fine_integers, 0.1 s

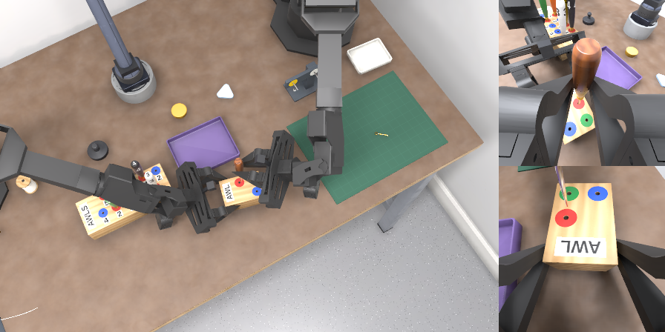R 371 62 29, 12 74 -67, 99 -15 1, 60. L 366 97 126, -56 -62 -55, -75 66 2, 14. Camera 736 -41 1142, -34 15 -93, 49 87 -4
37057,6169,2902,-18733,-16095,-8469,6037,36598,9678,12580,9103,-19884,4617,1386

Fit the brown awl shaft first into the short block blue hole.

37069,6162,2905,-18752,-16088,-8487,5632,38376,10653,12911,9073,-19930,4680,980
